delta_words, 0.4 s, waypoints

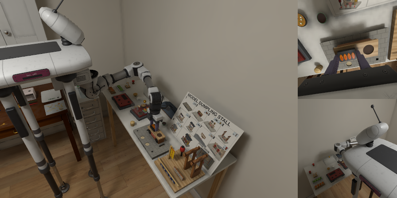R 43 774 823, -1 100 -1, 50 0 -87, 51. Base. Camera 862, 1 56 83, 100 -1 0

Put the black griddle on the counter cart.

R down 4 close 10
